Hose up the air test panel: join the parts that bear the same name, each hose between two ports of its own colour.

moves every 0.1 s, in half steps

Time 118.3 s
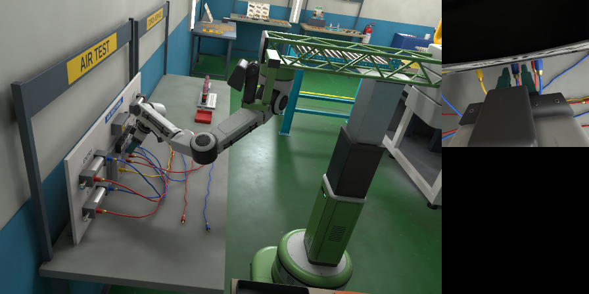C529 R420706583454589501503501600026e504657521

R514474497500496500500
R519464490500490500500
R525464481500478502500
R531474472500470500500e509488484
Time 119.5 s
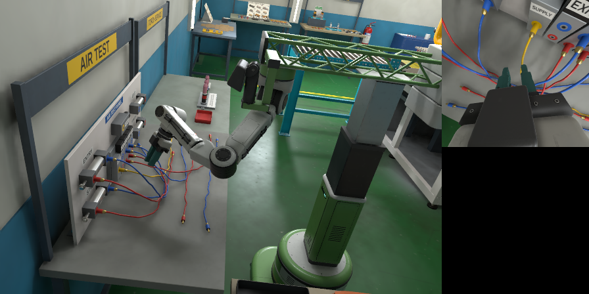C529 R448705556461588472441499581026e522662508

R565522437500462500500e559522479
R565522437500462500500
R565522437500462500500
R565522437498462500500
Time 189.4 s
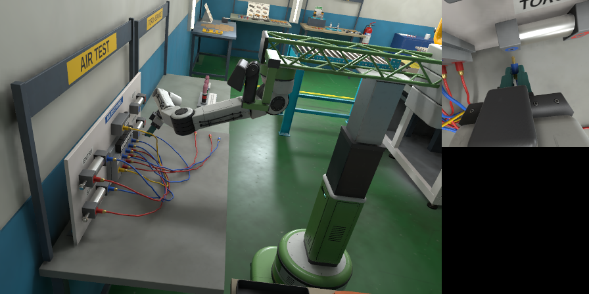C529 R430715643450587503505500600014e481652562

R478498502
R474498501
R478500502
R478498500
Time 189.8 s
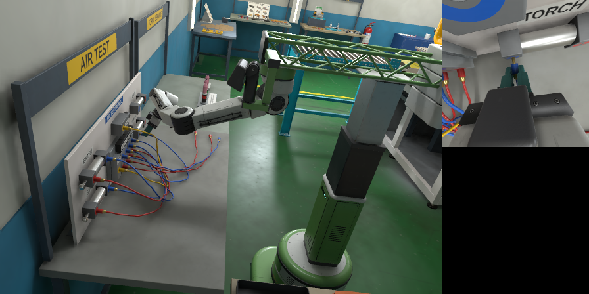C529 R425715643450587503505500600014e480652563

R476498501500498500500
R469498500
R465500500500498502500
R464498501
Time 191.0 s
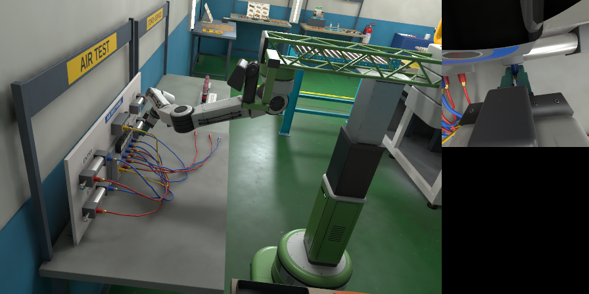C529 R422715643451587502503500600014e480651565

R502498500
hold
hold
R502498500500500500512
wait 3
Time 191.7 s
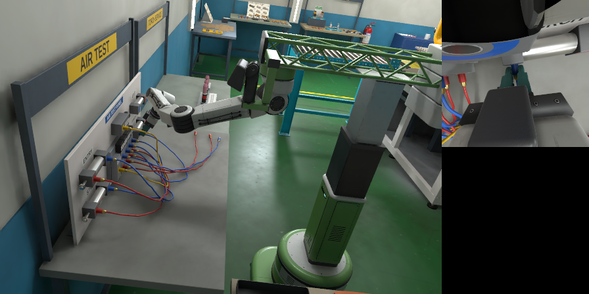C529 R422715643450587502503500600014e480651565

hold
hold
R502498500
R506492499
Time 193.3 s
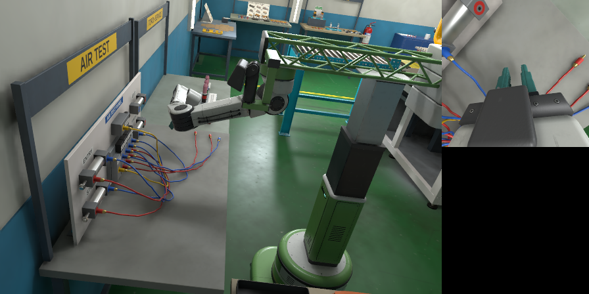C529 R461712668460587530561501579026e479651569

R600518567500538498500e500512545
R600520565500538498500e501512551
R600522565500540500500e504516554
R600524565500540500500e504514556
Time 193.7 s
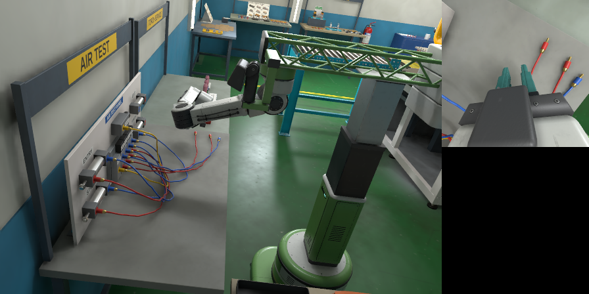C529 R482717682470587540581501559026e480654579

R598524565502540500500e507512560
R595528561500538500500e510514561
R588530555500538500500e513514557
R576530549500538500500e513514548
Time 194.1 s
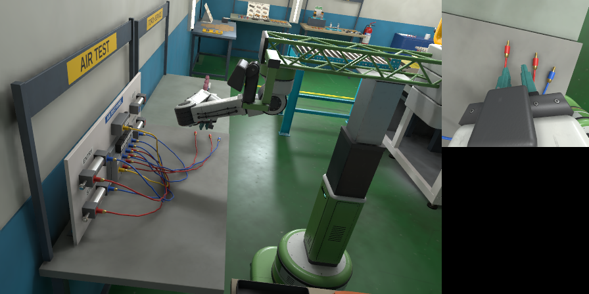C529 R502723695482587546594501534026e482657592

R558528536502534500500e511510535
R539530523500528500500
R523524512500518500500
R513518506500510498500
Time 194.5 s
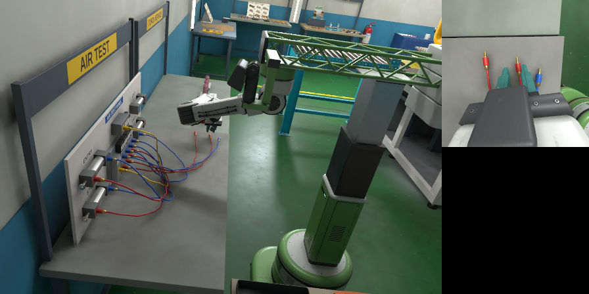C529 R511729701492587549599501514026e483658598

R505512503
R500504502500502500500
hold
hold
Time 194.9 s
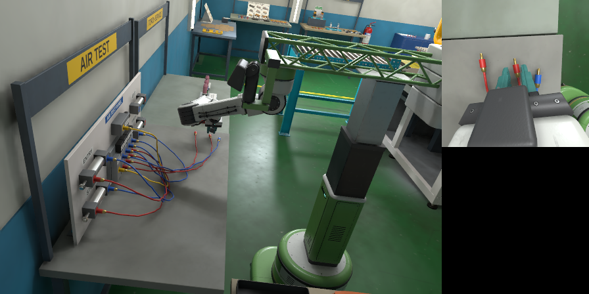C529 R512730701494587549599501512026e484659598

R502508500
R502518500502498500500
R502530502
R500536502
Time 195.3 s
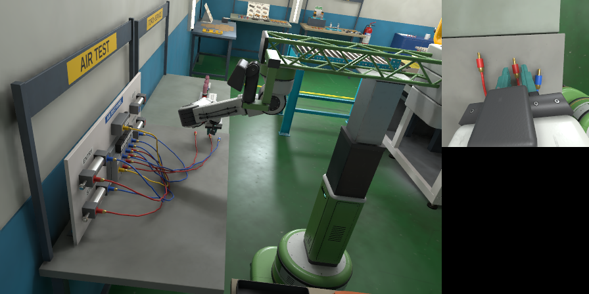C529 R512734701493587550599500513026e485662598

R502530502
R500518500500498500500
R500508500
hold
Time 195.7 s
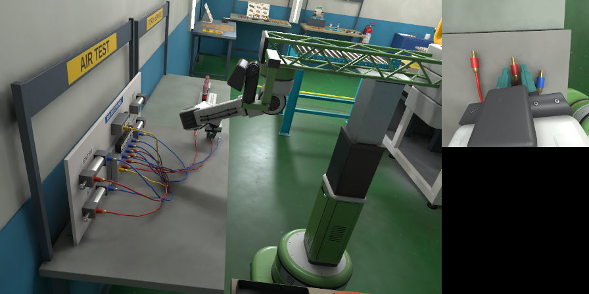C529 R512738701493587550599500514026e486664598

hold
R500500500500500500474
hold
hold
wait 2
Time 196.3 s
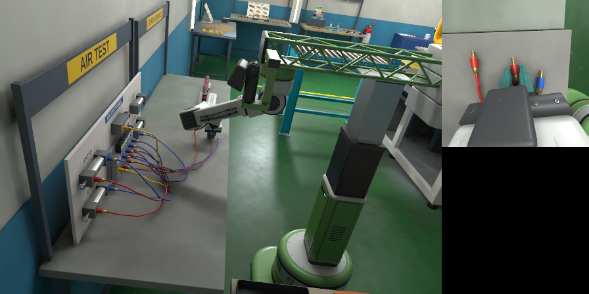C529 R512738702493587550599500514015e486665598

hold
hold
hold
R500492500e496490501
R498484498e494486499
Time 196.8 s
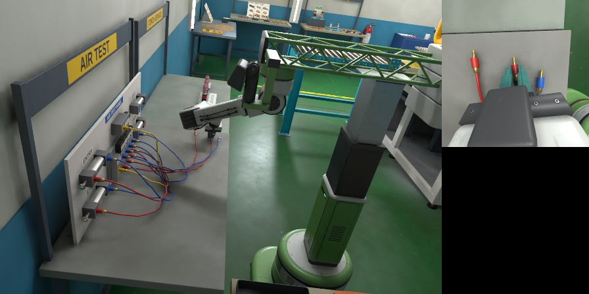C529 R512737702493586550599500514014e486664598

R493470497500494500500e491486496
R485460495500484500500e490488492
R468456492500474500500e492488489
R451460487500466500500e493490487
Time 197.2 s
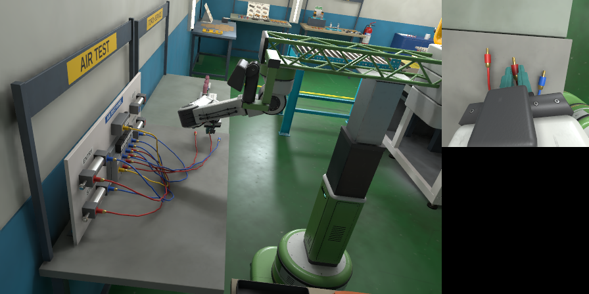C529 R507730700487586548596500527014e484661597

R435468482500464500500e492490479
R425470478500462500500e491490475
R416472475500462500500e491490475
R414472474500462500500e490486478
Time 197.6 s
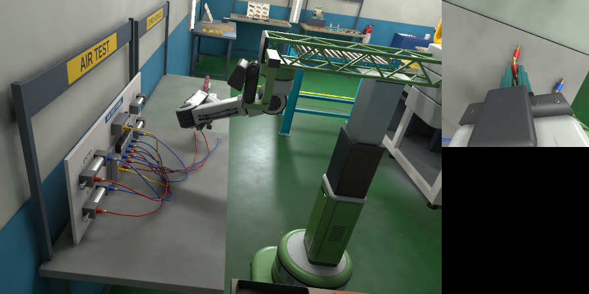C529 R491724695474587543585500552014e483659592

R414476474500462500500e492488481
R412476474500462500500e493488483
R414480474500462500500e493488487
R413482472500462500500
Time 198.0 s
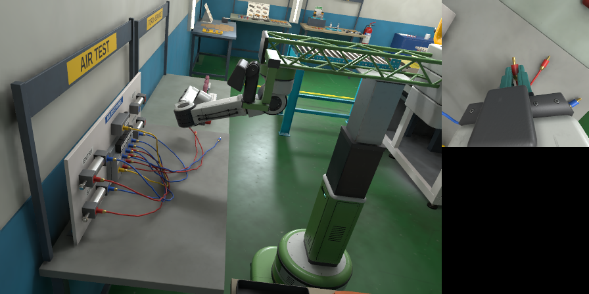C529 R473719690464587534568499573014e481657589

R415484471500462500500
R413486472498462500500
R414488474500462500500e496488503
R416488473500462500500e495486507
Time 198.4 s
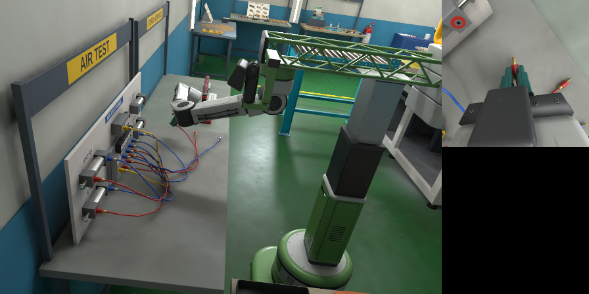C529 R455716684456587523545499589014e481655588

R418490473500462500500e496486509
R421494472498464500500
R430494476500464500500
R443498478500464500500
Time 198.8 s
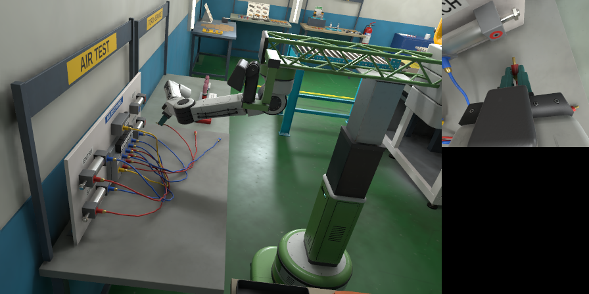C529 R440715679452587512523500597014e480653590

R454500484500468500500
R466500490500474502500
R473500495500486502500
R480500500
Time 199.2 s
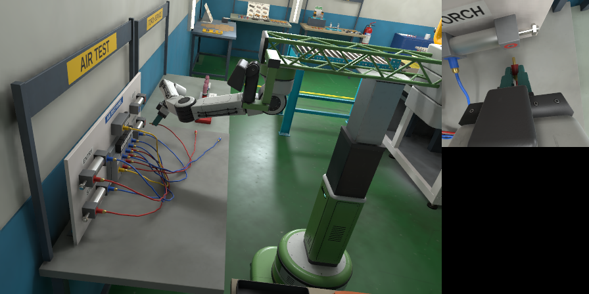C529 R432715677450587503505499600014e481653595

R486498501
R494498501500500500500
R498498500
hold
hold
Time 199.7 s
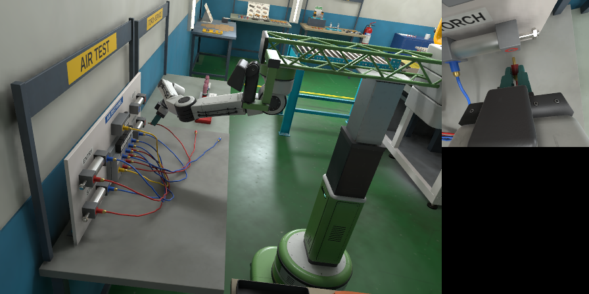C529 R430715677450587503505499600014e481652595

hold
R490500500500498500500
R480498500498498500500
R476498501
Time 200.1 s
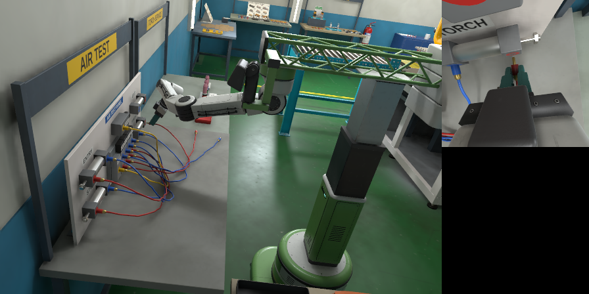C529 R428715677450587502504500600014e481652597

R480498500
R478500500
R476498501500498500500e500490510
R472498501e500488512
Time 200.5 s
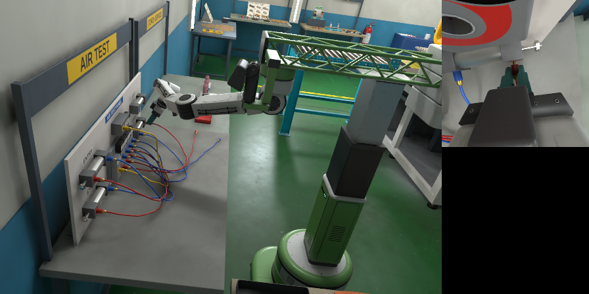C529 R424715677451587501503501600014e481651599

R467500500
R465500500
R465498500
R471498499
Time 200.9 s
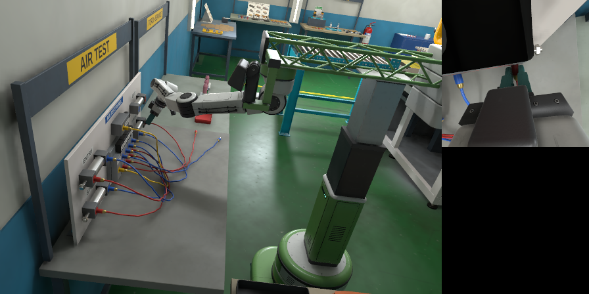C529 R422715677454589500503501600014e481650601

hold
R484498499
R494498499
R500498498
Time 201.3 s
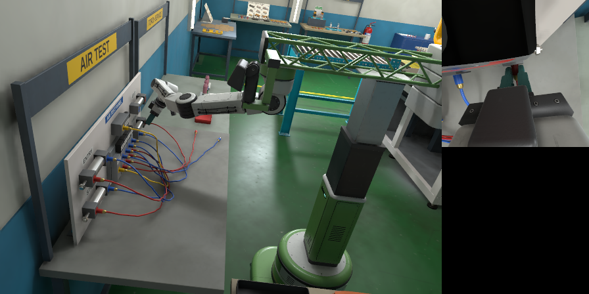C529 R422715677452588501503501600014e481650600

R502498498
R502498498
hold
hold
R502498498500498502512
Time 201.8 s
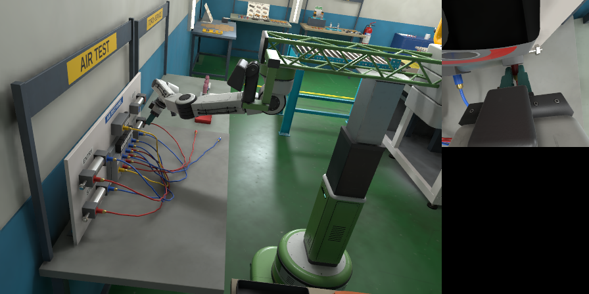C529 R422715677451587502503500600014e481651599

hold
hold
R504498499
hold
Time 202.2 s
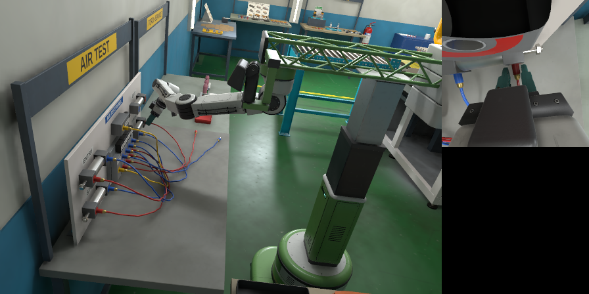C529 R423715677450587501503500600026e481651599

hold
R502496500
R504490499
R510480500500504500500
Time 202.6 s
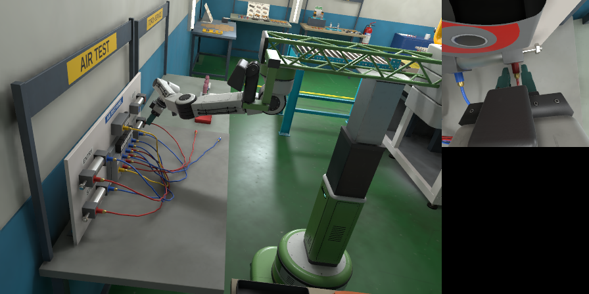C529 R423714677450587501503500600026e481651599

R519470503500508500500
R526466507500516500500
R531470514500528500500e491486475
R539480521500536500500
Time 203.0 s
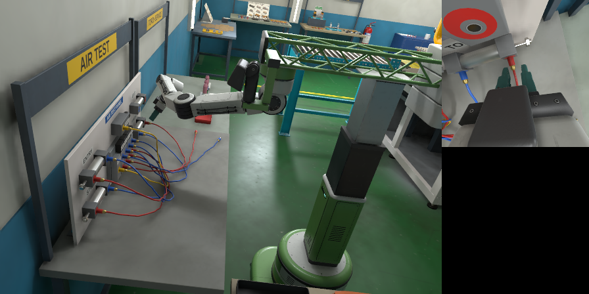C529 R429708679450586509518500598026e479649594

R546490526500538500500
R555502530500540500500
R559508534500540500500
R565514532498540500500e501508494
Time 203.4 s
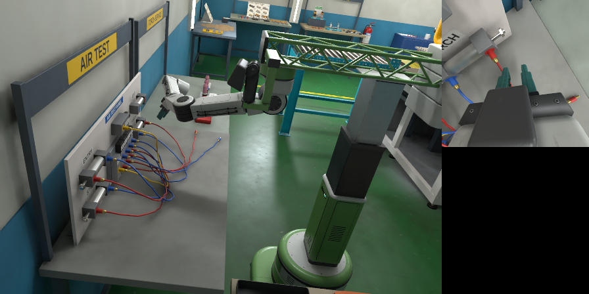C529 R441708686455586523545500589026e479650590

R567518534500540500500
R566520534500540500500
R566522534500540498500
R566520534500540500500
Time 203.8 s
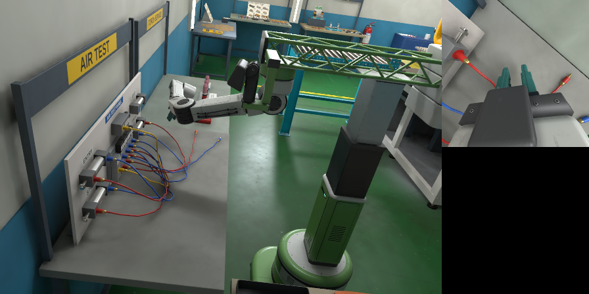C529 R454713693463587534569501572026e480653590

R567518534500540500500e505510505
R567520534500538500500e504508509
R567520534500538500500e506512511
R569522532500540500500e507514513
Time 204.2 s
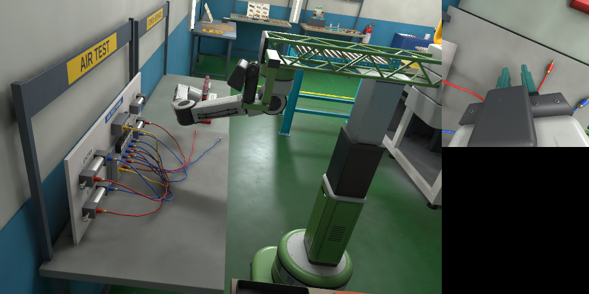C529 R469717700474587543587501550026e481655592

R567522532500540500500e507512515
R565524533500540498500e508512519
R565526531500540498500e510514521
R558526526500538500500
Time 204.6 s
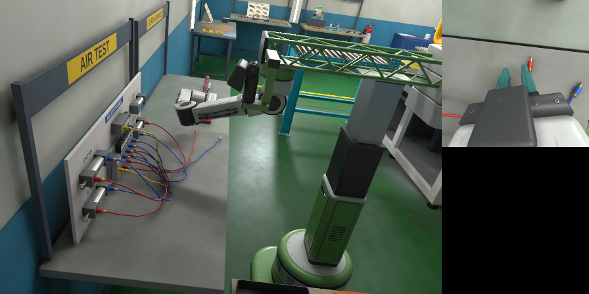C529 R482722706488587548597501523026e483658596

R549528521500536500500
R536528516500532500500
R524526510502528500500
R515522505502520500500
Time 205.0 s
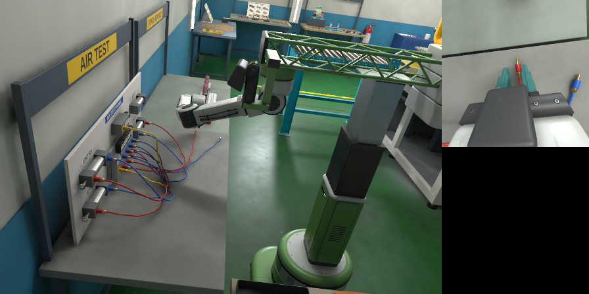C529 R489728709499587550600501501026e485662598

R509516502500510500500
R504512501
hold
R500500500500500500500
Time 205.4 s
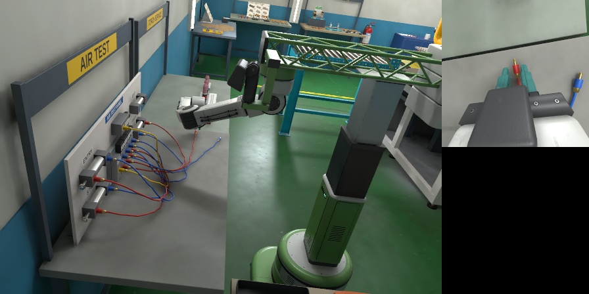C529 R490730709500587550600501498026e486663599

hold
hold
R500508498
R500518498
R500532498500498498500e507512503
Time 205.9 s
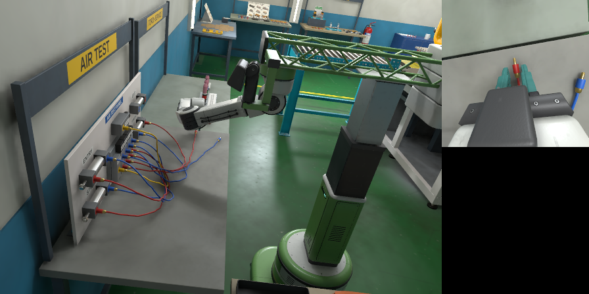C529 R490733709500587550600501499026e486664599

R500536500e509514504
R500532500e509514502
R500520500
hold
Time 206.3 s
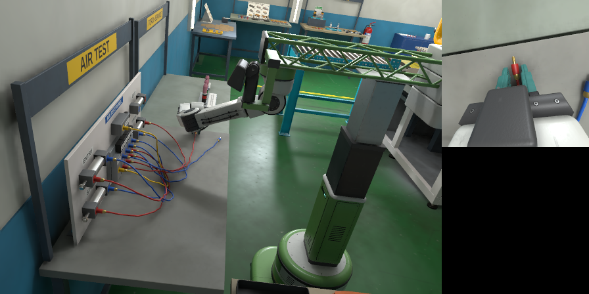C529 R490738709500587550600500499026e488667600

hold
R500498498500500500474
hold
R500500500
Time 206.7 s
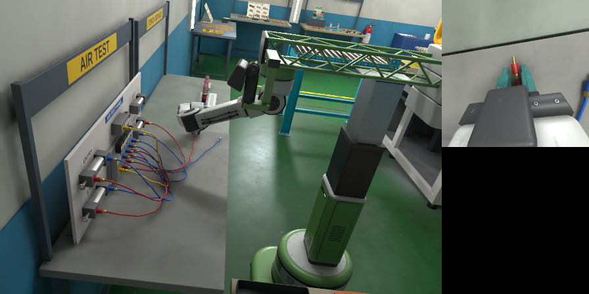C529 R490738709500587550600500499026e488667600

hold
hold
hold
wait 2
R500492500
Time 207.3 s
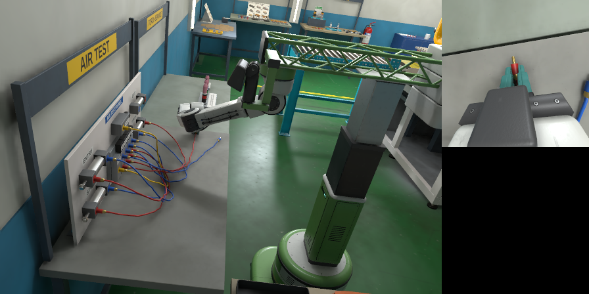C529 R490738709500587550600500499014e488667600

R500482500500498500500
R495462497500492500500
R491446496500486500500
R480438490500476500500e479464488
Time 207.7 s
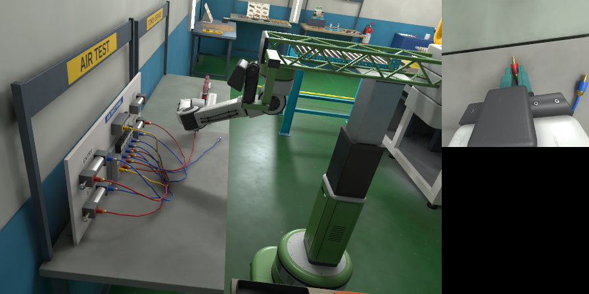C529 R489731709498587550600500505014e486664598

R471438485500468500500
R461438479500464500500
R455442476500462500500
R448446473500462500500
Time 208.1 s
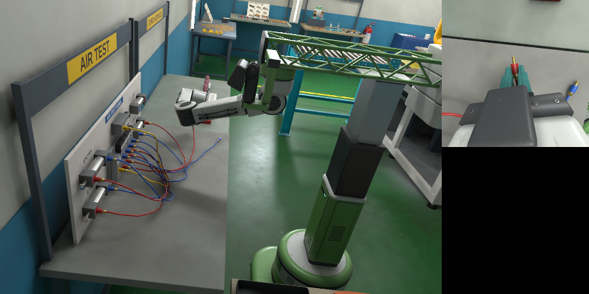C529 R482720705487587548597500526014e482657595

R443448470500462500500e486470480
R443450468500462500500e486470482
R443450468500462500500e487470486
R443452468500462498500e489474486
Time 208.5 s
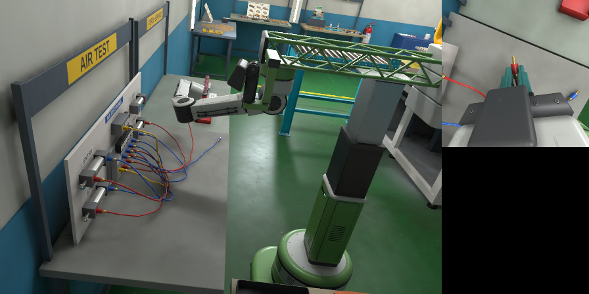C529 R469708698473587542584500554014e479651591

R445452468500462500500e490472490
R445456468500462500500e491472494
R445458466498460500500
R445458466498460500500
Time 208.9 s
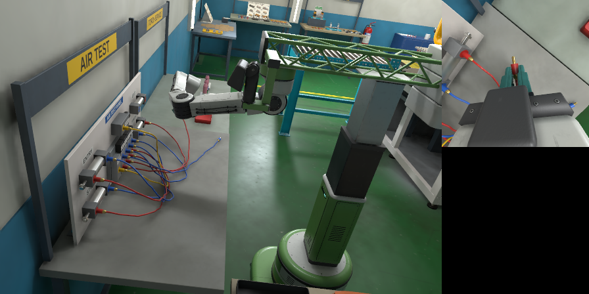C529 R457699691463587533565499576014e478646589

R445460466500462500500
R445462466500462500500
R445464466500462500500
R447464469500462500500
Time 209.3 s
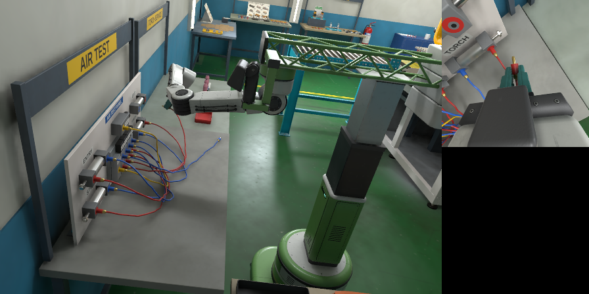C529 R446691684455587521542499591014e476641588

R451466468500462500500e496470509
R458466471498462500500
R465468474498462500500
R472472483500468500500
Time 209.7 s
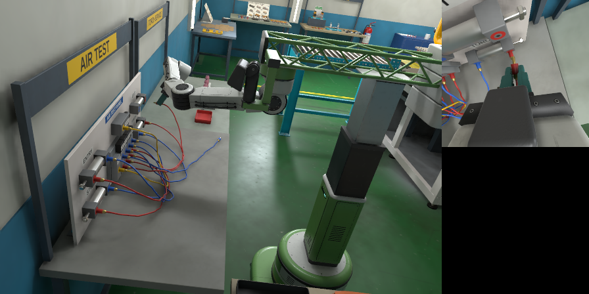C529 R436684678451587508516500599014e476636591

R475474488500476500500
R478482494500486500500
R479492498
R486498501
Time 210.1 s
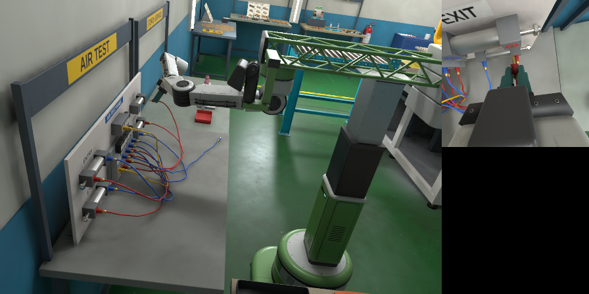C529 R432681676451587502504500600014e476634593

R492498501
hold
hold
hold
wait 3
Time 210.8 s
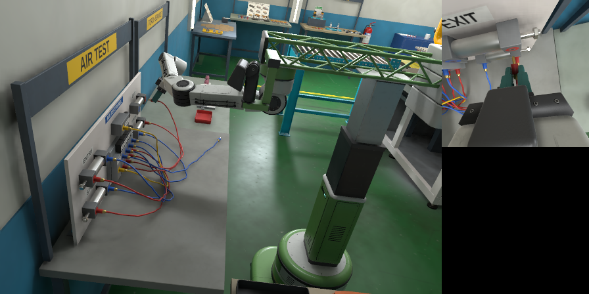C529 R431681676451587502504500600014e476634594

R490498502500498500500
R480498502
R478498502
R478498500
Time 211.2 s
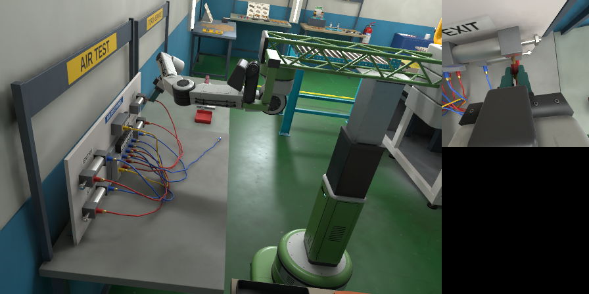C529 R427680677451587502503500600014e476633595

R478498500
R476500501
R469500500
R467500500
